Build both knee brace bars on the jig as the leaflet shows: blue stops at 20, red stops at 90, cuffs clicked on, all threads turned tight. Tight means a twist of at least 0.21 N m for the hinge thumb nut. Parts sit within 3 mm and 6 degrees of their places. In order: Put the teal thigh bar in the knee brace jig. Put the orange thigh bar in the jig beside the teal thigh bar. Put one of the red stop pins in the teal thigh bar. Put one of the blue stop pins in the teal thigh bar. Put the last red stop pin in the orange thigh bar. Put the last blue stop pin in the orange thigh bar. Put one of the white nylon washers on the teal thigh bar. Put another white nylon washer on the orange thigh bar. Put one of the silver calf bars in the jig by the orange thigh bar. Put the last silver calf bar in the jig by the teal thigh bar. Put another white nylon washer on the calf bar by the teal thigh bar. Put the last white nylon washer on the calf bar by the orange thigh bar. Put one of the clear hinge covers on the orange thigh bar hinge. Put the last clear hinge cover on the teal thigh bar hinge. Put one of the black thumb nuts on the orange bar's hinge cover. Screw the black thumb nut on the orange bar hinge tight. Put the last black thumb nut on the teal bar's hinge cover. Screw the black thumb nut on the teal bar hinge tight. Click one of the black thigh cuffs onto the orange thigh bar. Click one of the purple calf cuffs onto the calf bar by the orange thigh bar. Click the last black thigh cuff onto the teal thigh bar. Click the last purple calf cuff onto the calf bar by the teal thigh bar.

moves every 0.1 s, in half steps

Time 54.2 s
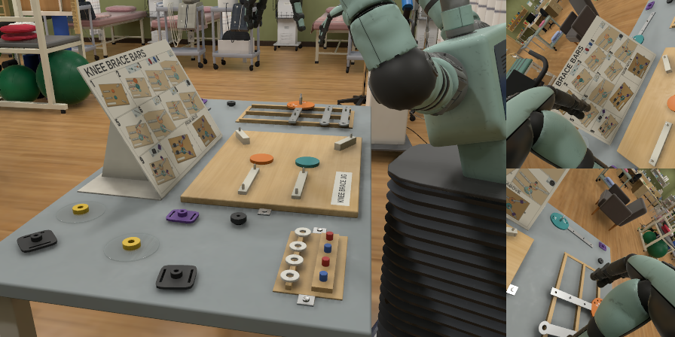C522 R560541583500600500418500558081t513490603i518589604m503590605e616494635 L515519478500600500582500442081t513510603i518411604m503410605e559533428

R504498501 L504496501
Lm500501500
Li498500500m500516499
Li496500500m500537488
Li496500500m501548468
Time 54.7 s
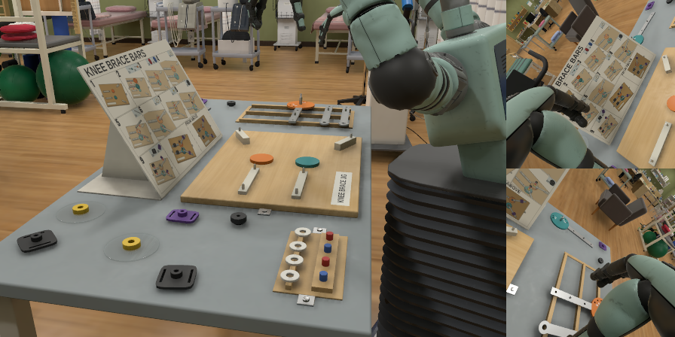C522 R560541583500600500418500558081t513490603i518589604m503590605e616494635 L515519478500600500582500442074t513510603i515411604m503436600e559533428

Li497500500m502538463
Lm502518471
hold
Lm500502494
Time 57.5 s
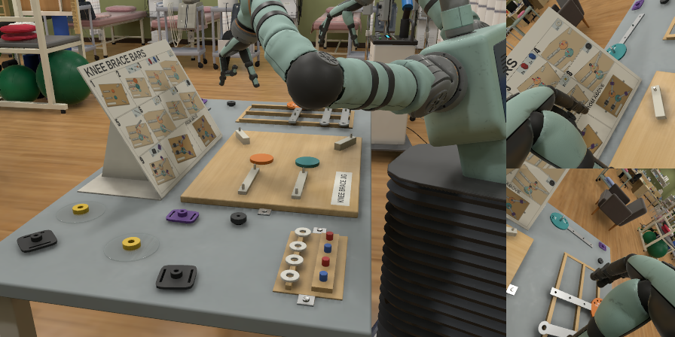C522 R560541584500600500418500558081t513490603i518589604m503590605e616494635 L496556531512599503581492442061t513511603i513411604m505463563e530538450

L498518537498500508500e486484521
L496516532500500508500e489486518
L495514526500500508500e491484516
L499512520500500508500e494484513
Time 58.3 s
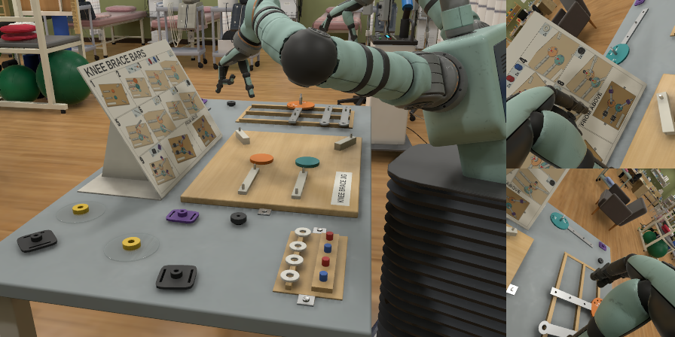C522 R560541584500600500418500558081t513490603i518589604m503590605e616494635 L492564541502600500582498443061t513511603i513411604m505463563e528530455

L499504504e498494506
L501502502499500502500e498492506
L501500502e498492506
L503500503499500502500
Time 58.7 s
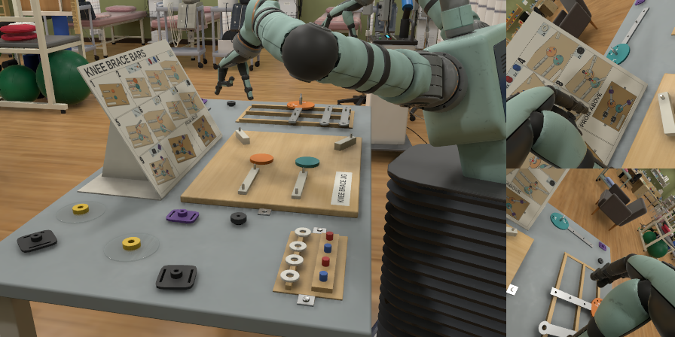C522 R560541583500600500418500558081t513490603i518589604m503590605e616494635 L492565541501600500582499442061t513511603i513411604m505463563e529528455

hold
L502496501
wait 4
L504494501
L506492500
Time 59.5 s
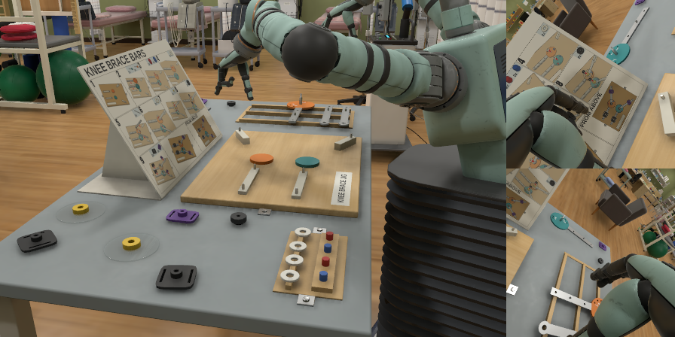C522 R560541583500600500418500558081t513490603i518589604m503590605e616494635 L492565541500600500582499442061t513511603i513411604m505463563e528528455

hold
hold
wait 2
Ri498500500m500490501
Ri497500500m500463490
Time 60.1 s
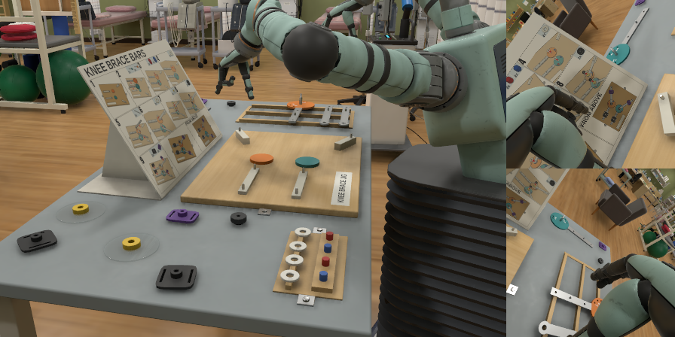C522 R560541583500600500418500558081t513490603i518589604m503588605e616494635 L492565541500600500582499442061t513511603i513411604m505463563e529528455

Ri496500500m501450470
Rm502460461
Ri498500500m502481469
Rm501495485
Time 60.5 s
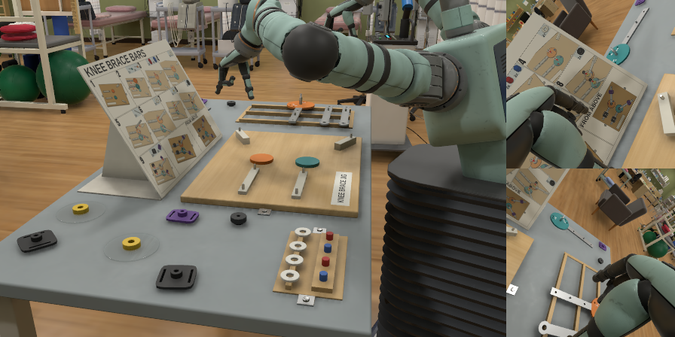C522 R560541583500600500418500558062t513490603i514589604m505538570e616494635 L492565541500600500582499442061t513511603i513411604m505463563e529528455

Rm500498494
Rm500499495
hold
R504500499496500499500m500500498
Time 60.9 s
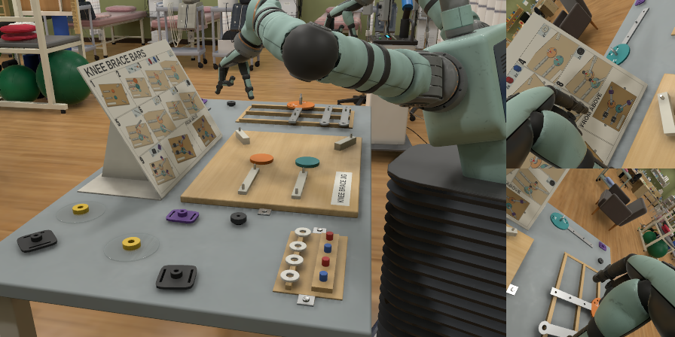C522 R560541583501600500418501558061t513489603i513589604m505536562e616494635 L492565541500600500582499442061t513511603i513411604m505463563e529528455

R507506498491502495500e498508508
R507510496484504491500e501508511
R508514492476506489500e503510513
R511516490469510485500e503514519
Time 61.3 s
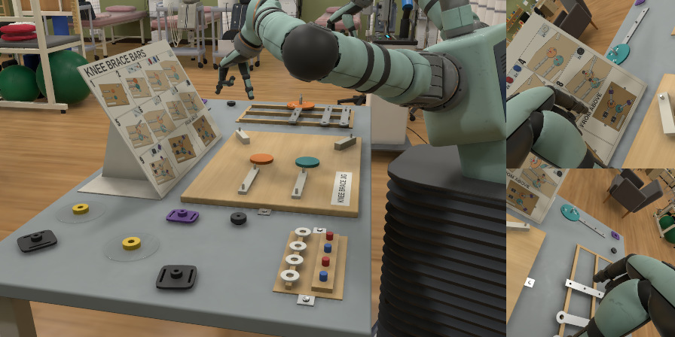C522 R561544581507599485421515559061t513489603i513589604m505536562e617495637 L492565541500600500582499442061t513511603i513411604m505463563e529528455

R514516485461512483500e506518524
R514516479453516481500e505522526
R513512475444522477500e507526529
R510502472437528473500e510526532
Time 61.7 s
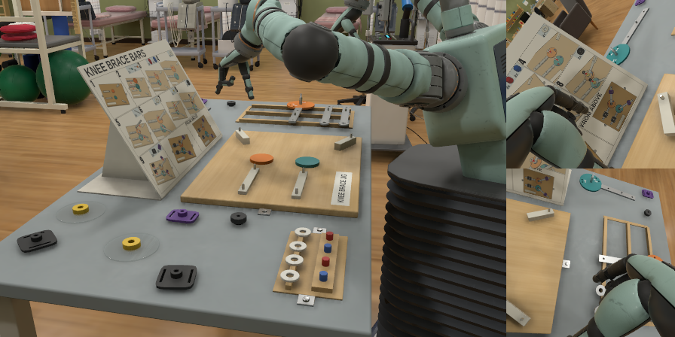C522 R564547576517587453432545559061t513489603i513589604m505536562e618499643 L492565541500600500582500442061t513511603i513411604m505463563e529528455

R506488469429534471500e512530534
R498474468421542471500e515534537
R486460476416550467500e519536538
R470444490411558462500e521536537
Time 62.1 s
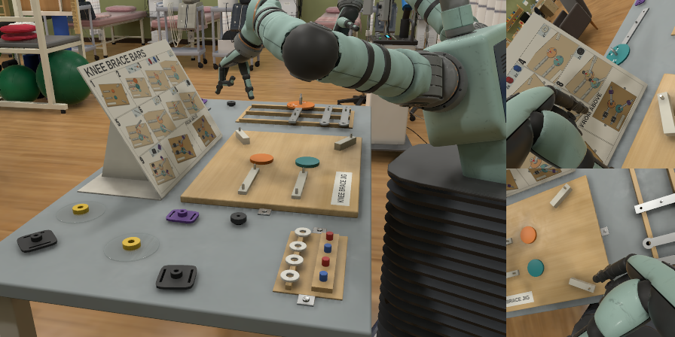C522 R561539567506533406470590530061t513489603i513589604m505536562e622505650 L492565541500600500582499442061t513511603i513411604m505463563e529528455

R449434511406566458500e523540537
R432428538403574453500e527542538
R419430571400580448500e529544537
R409442606399584446500e534540534
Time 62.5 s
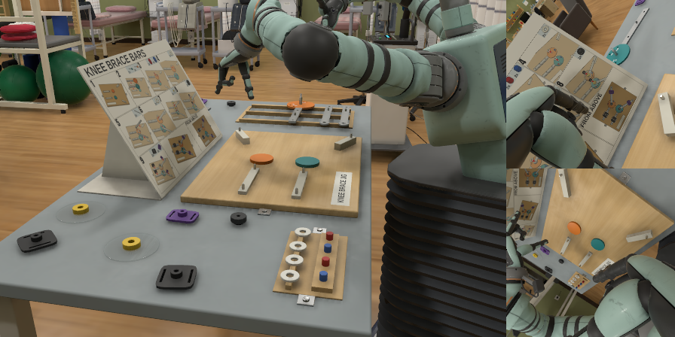C522 R543523578450471418505593464061t513489603i513589604m505536562e628513657 L492565541500600500582500442061t513511603i513411604m505463563e529527455

R406464643400586442500e531544531
R410494675398588440500e534540528
R427526696399590438500
R453560707399590436500
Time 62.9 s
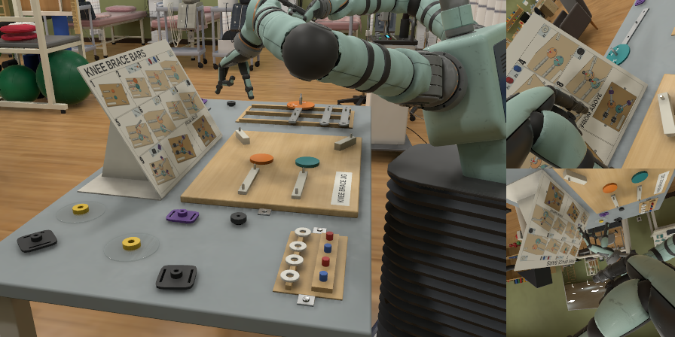C522 R523525621403474497492539408061t513489603i513589604m505536562e636521663 L492565541500600500582499442061t513511603i513411604m505463563e529527455

R482590706401590436500
R510600712402592441500
R538580721399598450500e540528513 L502496501
R568558719400602463500e540530513
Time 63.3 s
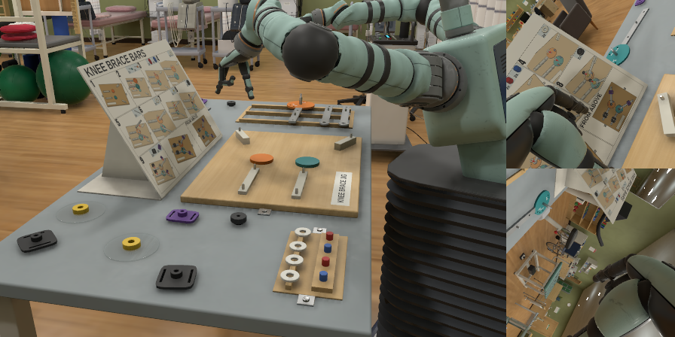C522 R527546671428538558433484428061t513489603i513589604m505536562e646527667 L492565541500600500582500442061t513511603i513411604m505463563e529528455

R593548695404600470500e539526510
R608542661411592476500e535520507 Le495504505
R614540624418582480500e531516502
R612536590426574484500e527510499
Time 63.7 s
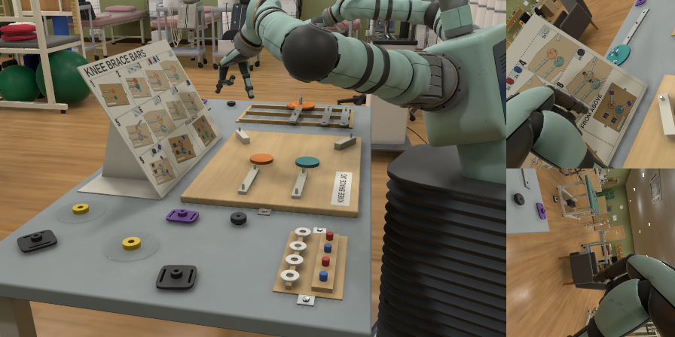C522 R552558703477585547404474501061t513489603i513589604m505536562e655532669 L493564542500600500582500442061t513511603i513411604m505463563e529528455

R605532563435564487500e522510502
R593522546445554489500e522508502
R579516531453546491500e514508502
R566508518460538494500e512506503
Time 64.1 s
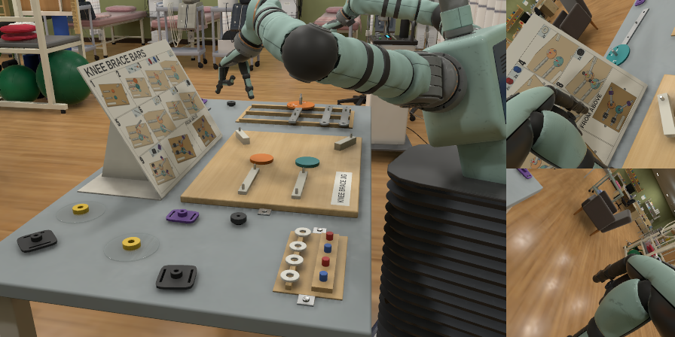C522 R571564711496599513412491546061t513489603i513589604m505536562e662533669 L492565542500600500582499442061t513511603i513411604m505463563e528528455

R553504510471528494500e506506502
R538500506481518495500e502504501
R522500502488510497500
R508498500
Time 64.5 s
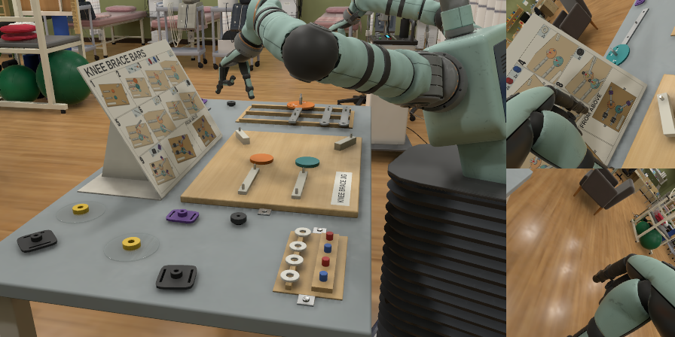C522 R579565712500600500418500557061t513489603i513589604m505536562e664534668 L493565542500600500582499442061t513511603i513411604m505463563e528528455

hold
hold
hold
R502496499500502500500
B500500502
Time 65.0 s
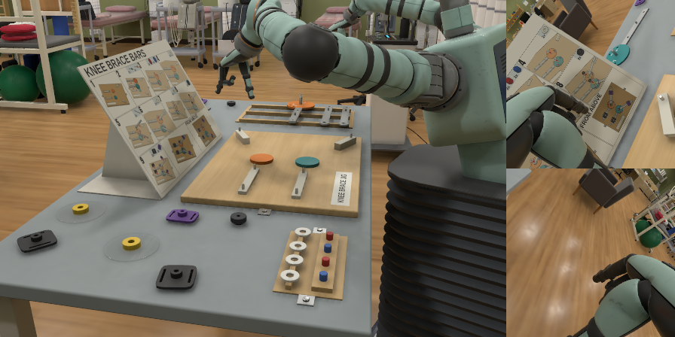C522 R579565713500600500418500558061t513489603i513589604m505536562e664534668 L493565542500600500582500442061t513511603i513411604m505463563e528528455

B500502510
B500506523
L499498496502500501500 B499509535
B498511547
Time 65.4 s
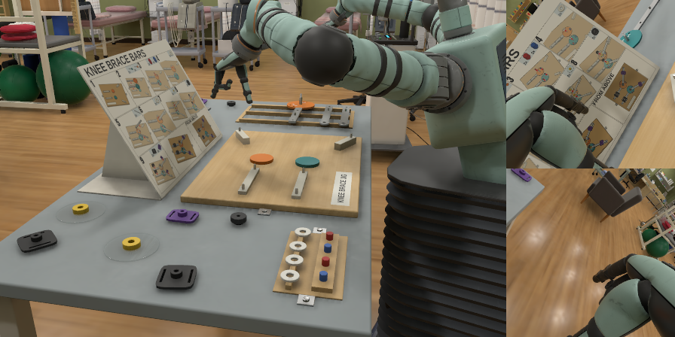C522 R562565704500600500414500551061t513489603i513589604m505536562e654534667 L491565527500600500586500450061t513511603i513411604m505463563e533528446

B498514557
B498516564
L501498496 B498517570
B498517573
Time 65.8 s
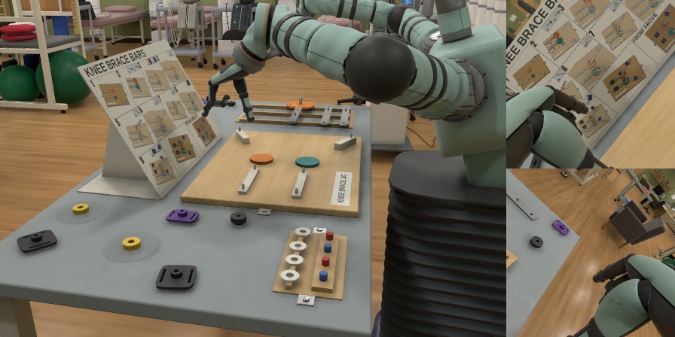C522 R525565676500600500405500532061t513489603i513589604m505536562e624534660 L491565488500600500595500468061t513511603i513411604m505463563e548528419

R503496497 B498517573
B498517570
B498516565
B498514558
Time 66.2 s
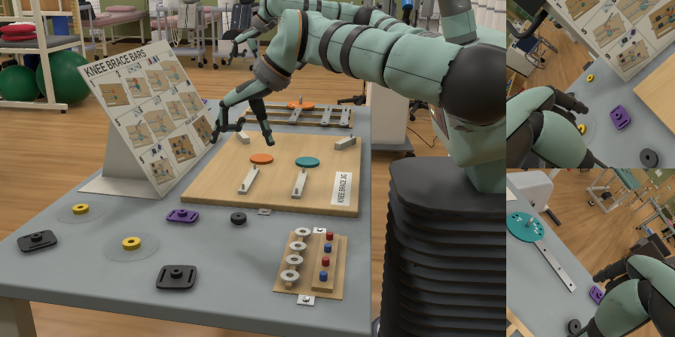C522 R494565641500600500401500511061t513489603i513589604m505536562e593533646 L500565450500600500599500489061t513511603i513411604m505463563e571528394

B498512548
B499509537
B500506524
B500503511
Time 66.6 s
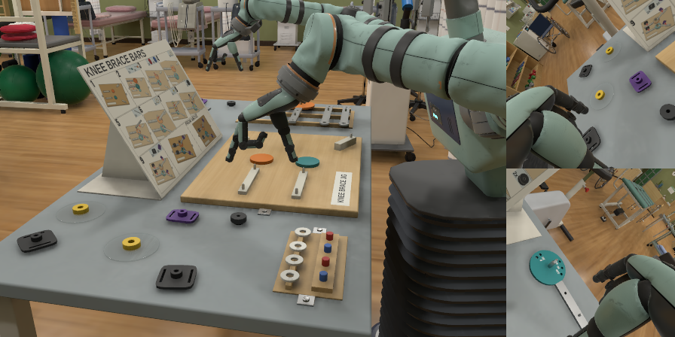C522 R482565622500600500400500501061t513489603i513589604m505536562e577534635 L507565432500600500600500499061t513511603i513411604m505463563e586528382

hold
hold
hold
hold
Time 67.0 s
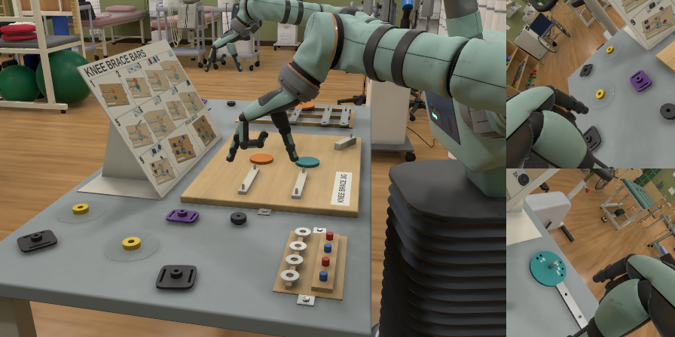C522 R482565622500600500400500501061t513489603i513589604m505536562e577534634 L507565433500600500600500499061t513511603i513411604m505463563e586528382

hold
R482506497500506500500t500504501i500496501
R457518499500514500500t500508501i499491500
R436528497500520500500t500511496i500489496
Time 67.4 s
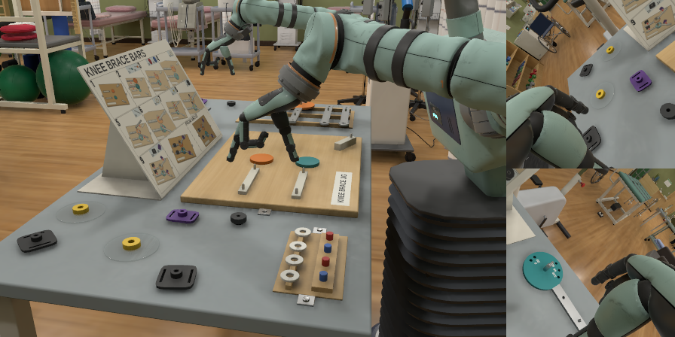C522 R475568622501600500400501508052t513495604i513582605m505536562e572535632 L507565433500600500600500499061t513511603i513411604m505463563e586528382

R422536496502524501500t500513490i500487489
R417540494501526502500t500512487i500489487
R422546496501526502500t500510489i500490490
R443558497501520502500t500509495i500494497
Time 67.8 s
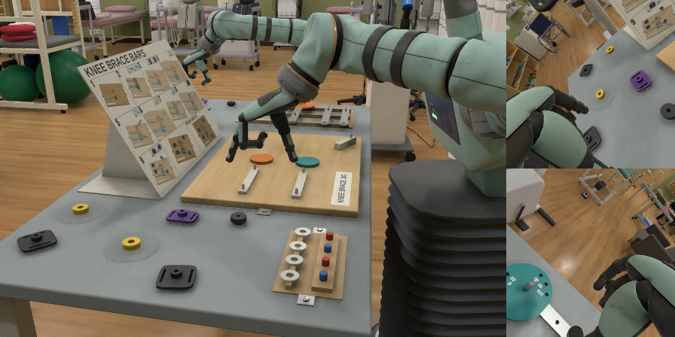C522 R457579621501600499404502527030t513510592i513567592m505536562e555541619 L507565433500600500600500499061t513511603i513411604m505463563e586528382

R464566496503512503500t500505499i501496499m500500499
R482560499503506503500t500500499i500498500m500501500
R496544499t500503499i500497499m500501500
R502522499t500507498i501493498m500500499
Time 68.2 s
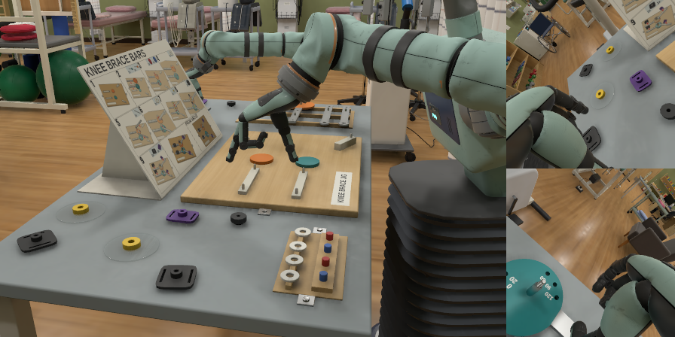C522 R453591621500600500405500530025t513513591i513564591m505537562e550548614 L507565433500600500600500499061t513511603i513411604m505463563e586528382

Rt500501500i500498500m500499500
Rt500502499i500497499
Rt501507498i501493498m500500498
Rt500499500i500501500m500500501
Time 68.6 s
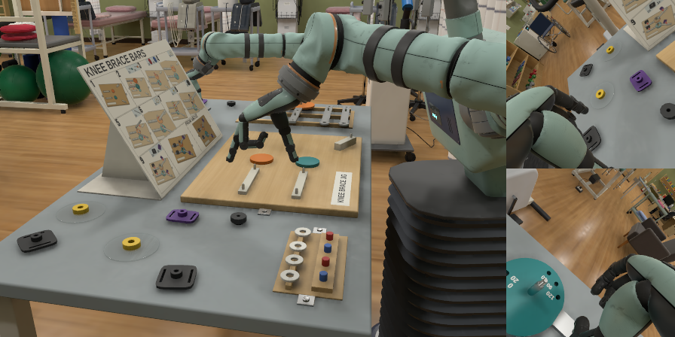C522 R453591621500600501405500530018t513517590i514559590m505536562e550548614 L507565432500600500600500499061t513511603i513411604m505463563e586528382

Rt500499500i499503501m500500501
R504496499t500496501
R507494498
hold
